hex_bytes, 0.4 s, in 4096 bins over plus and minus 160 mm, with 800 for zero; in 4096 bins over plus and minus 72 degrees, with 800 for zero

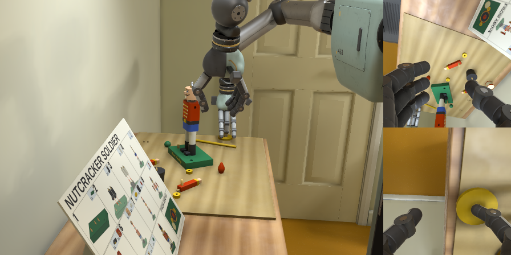R 137 561 1632, -1 100 -1, 3 -1 -100, 64, tips 0 -42 145, 23 102 129, 0 39 147, -23 102 129. L 68 288 1010, -5 97 24, -99 -1 -17, 45, tips 0 33 145, 23 -30 146, 0 -30 146, -23 -30 146. Base. Camera 590, 1 32 95, 100 -2 0

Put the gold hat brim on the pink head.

A088717FD7FB7FF60A79E800800800800800800800820803800800800800800800800800800A48800800800800800800800800800800800800800800800
